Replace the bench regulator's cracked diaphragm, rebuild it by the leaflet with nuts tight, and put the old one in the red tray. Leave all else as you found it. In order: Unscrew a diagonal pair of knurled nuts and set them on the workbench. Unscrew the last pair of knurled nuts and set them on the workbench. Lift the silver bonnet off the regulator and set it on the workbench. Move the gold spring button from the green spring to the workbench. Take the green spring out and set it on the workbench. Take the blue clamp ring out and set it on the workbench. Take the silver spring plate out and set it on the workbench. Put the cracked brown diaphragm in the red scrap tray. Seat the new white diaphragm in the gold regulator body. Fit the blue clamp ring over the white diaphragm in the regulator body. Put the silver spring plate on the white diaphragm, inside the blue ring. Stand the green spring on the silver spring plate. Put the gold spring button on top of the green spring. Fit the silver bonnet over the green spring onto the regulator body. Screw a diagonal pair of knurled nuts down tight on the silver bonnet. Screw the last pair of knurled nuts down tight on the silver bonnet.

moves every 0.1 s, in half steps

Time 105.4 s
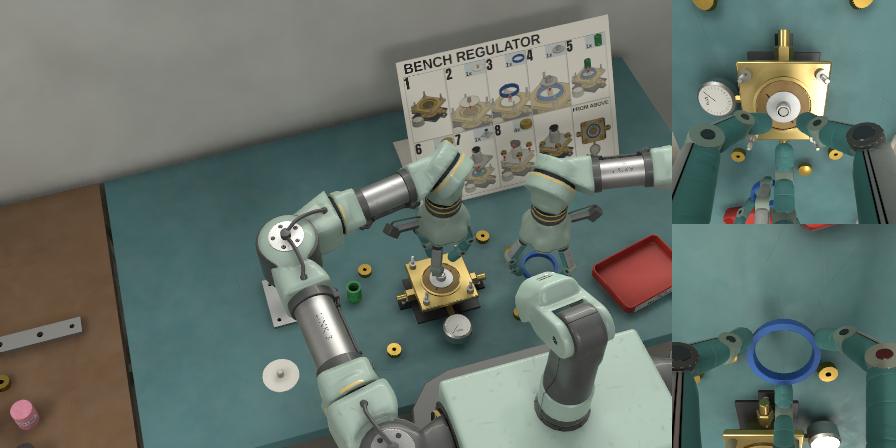C551 R566865508500600500474500403060t500461646i533519646m467519646e634794495 L520849503499600500429500571026t500521647i518489646m482490646e460793467

R513520498
hold
hold
hold
hold
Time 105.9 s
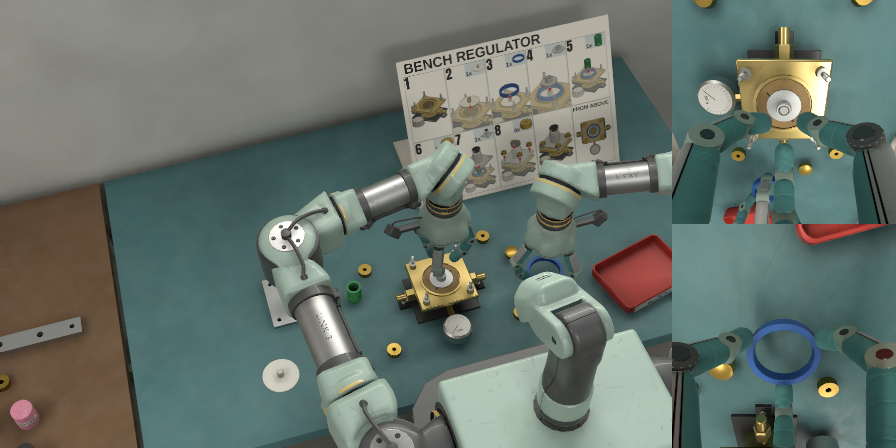C551 R568868508500600500474500403060t500461646i533519646m467519646e635796494 L520850503500600500429500571026t500521647i518489646m482490646e460793467

hold
R497496499 L498498497
R496496498 L495498496
hold
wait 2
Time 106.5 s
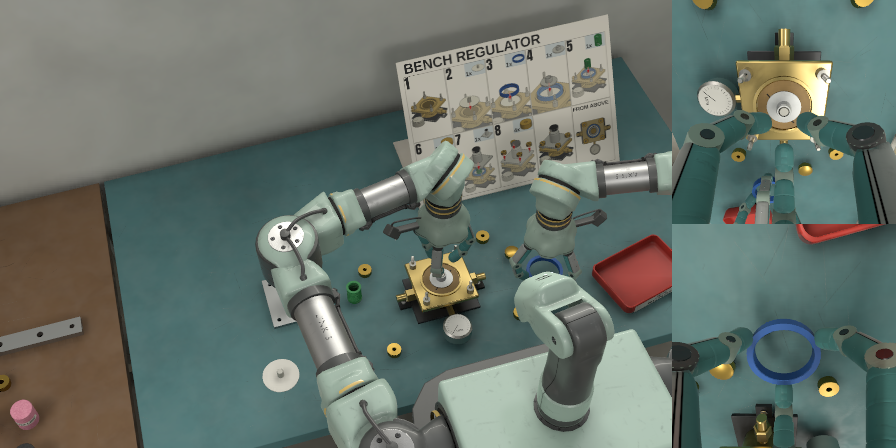C551 R567868508500600500474500403060t500462646i533519646m467519646e635796495 L520850503500600500429500571026t500521647i518489646m482490646e459793467

hold
R499510498t500506498i492495498m508495498 L501510497
R499524498t500505499i493496499m507495499 L501524497
R499534498i494497499m506496499 L501546497
R498534497t500503499i496498499m504497499 L499558498t500495499i497502500m503501500
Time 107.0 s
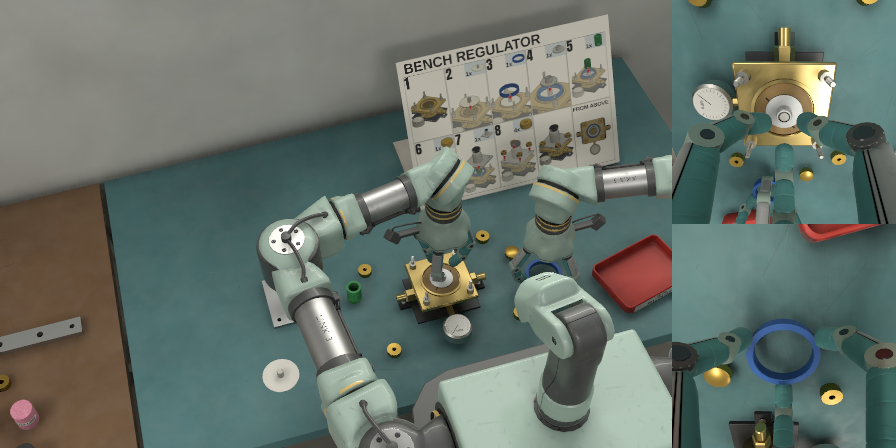C551 R567872508500600500474500403061t500461646i533519646m467519647e635797495 L520854503500600500429500571026t500521647i518489646m482490646e460795467

R498524497t500501500i498499500m502499500 L498554497i496502500m504502500
Rt500499500i501500500m500501500 L498540497t500495500i496502500
R499504498t500498500i502501500m499501500 Lt500496500i496502500m504502500
Rt500497500i503502500m497502500 Lt500499500i497502499m502501499
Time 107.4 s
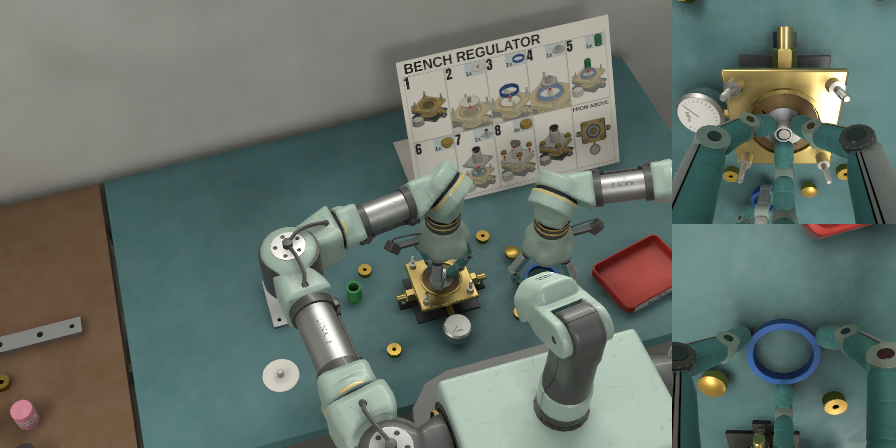C551 R567874508500600500474500403064t500459646i535520647m466520647e634800495 L520861503500600500429500571016t500515647i514492647m486492646e459800467

Rt500496500i504502500m496502500 Lt500496498i494504497m505503497
Rt500495500i505503500m495503500 L499500498i495503497
R501494497 Li495503498m505503498
R501490497i504503500m497502500
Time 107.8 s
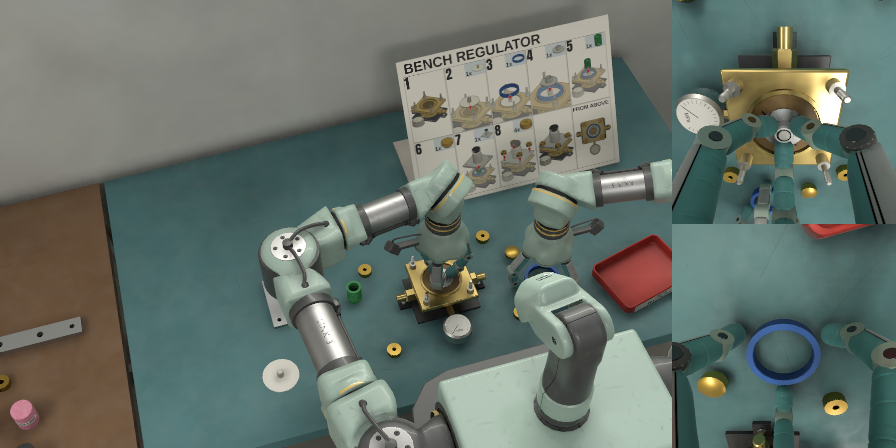C551 R567874508500600500474500403075t500454646i539522647m461522647e634800495 L520861503500600500429500571014t500515646i513493646m486492646e459800467

R501482497
R498476497i499500500m501500500
R492468496t500504500i494497500m506497500 L501492497
R483464497t500503500i497498500m503498500 L501484497
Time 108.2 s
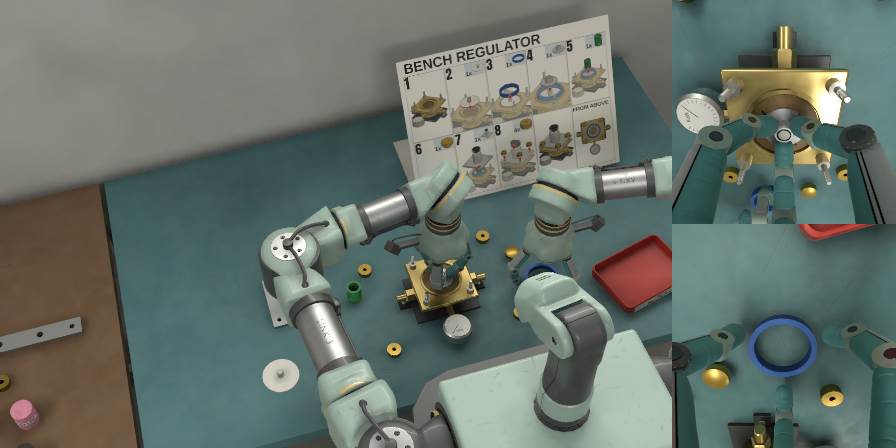C551 R567871508500600500474500403071t500456646i538522647m463522647e635798495 L520861503500600500429500571014t500515646i513493646m487492646e459800467

R468456496t500505500i496498500m503498500 L501464497
R451452493i496497499m504497499 L497448495
R434446489i497498500m503498500 L485438489e485468493
R422444489t500502500i498499500m503499500 L466440480e467470484
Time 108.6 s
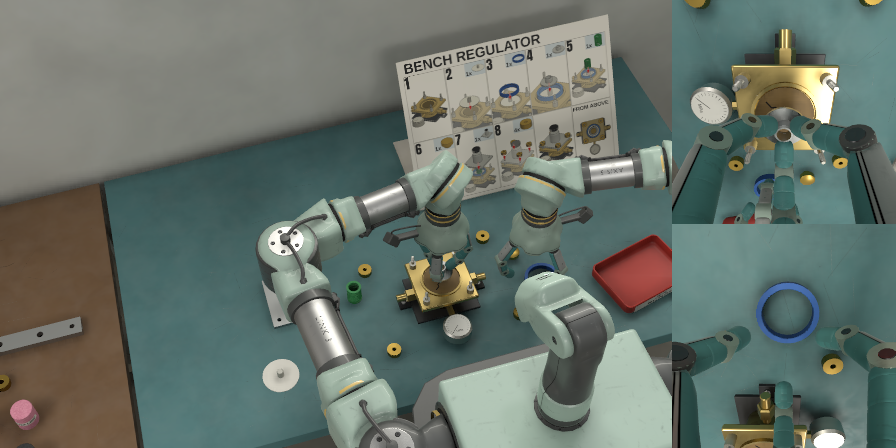C551 R559863507500600501474501403063t500459646i534520646m466519646e629794497 L519853502500600500430500571014t500515646i513493646m487492646e459796466

R413446487t500505499i495497499m505497499 L438458463e441482471
R409448488t500505500i496498500m504498500 L411480449e416498456
R408452486500502500500m504498500 L393506438e399514441
R406454487t500504501i497498501m503498501 L386526433e393520430
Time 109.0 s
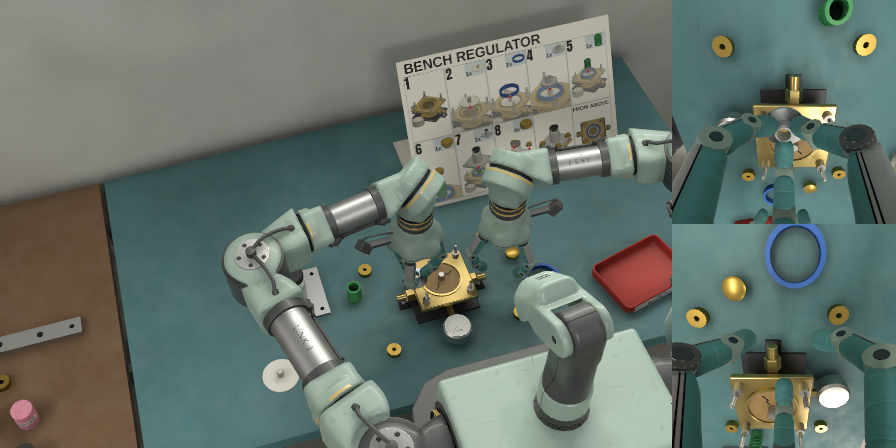C551 R545856505500600500474500403054t500464646i530518646m471517646e616789500 L506851495500600500429500571014t500515646i513493646m487492646e447794460

R406458487t500504500i497498500m504498500 L387546432e397532425
R406460487t500505500i496498500m504498500 L395558436
R409464488t500505500i496498500m504497500 L414566445
R414470489t500505500i496498500m504497500 L433568456
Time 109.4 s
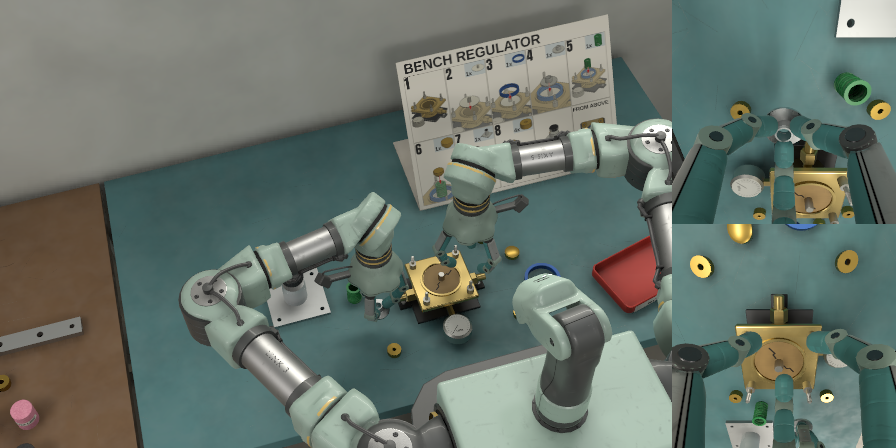C551 R530850504500600500474500404043t500470646i526515646m475514647e602786501 L489860485500600500429500571014t500515646i513493646m487492646e431800448

R427482490t500505500i496498500m504498500 L456558472
R443492491t500505500i493496500m504498500 L477542484
R462502495t500505500i496498500m504498500 L493524493
R478508496t500505500i496498500m504498500
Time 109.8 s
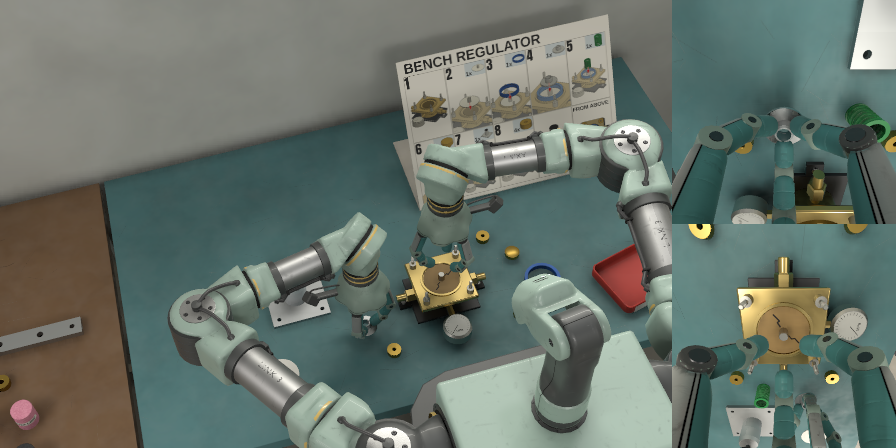C551 R520849503500600500474500404031t500477646i521512646m480512647e591785500 L485867483500600500429500571014t500515646i513493646m487492646e427805443

Rt500501500i499500500m501500500
Rt500503499i495497498m505497498
Rt500502500i498498500m502499500
Rt500502499i498498499m503498499
Rt500503499i497498499m504498499
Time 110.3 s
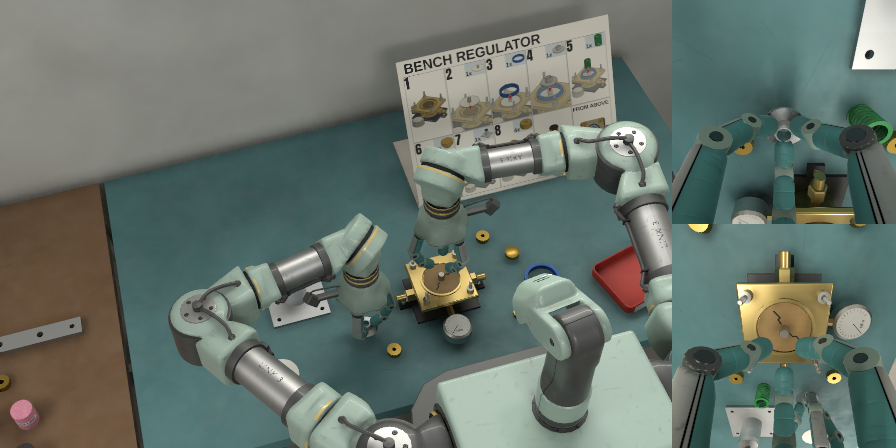C551 R519850503500600500474500404024t500480646i517510646m483510646e590786500 L485867483500600500429500571014t500515646i513493646m487492646e427805443

Rt500501500i499500500m501499500
Rt500503500i496498499m503498499
Rt500499501i501501501m497501501
R506498498 L504496499
Rt500498501
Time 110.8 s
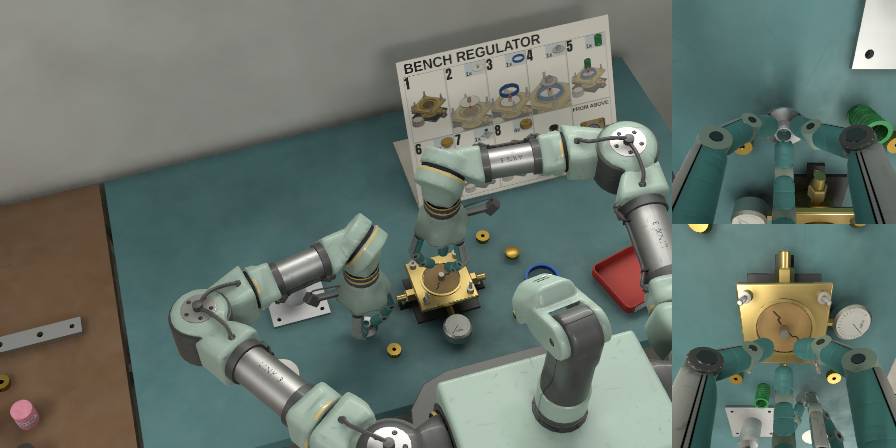C551 R520850503500600500474500404022t500481646i516510646m483509646e590786500 L485867483500600500429500571014t500515646i513493646m487492646e427805443

Rm499501501 Li495502498m504504498
Ri501500501
L502498499
hold
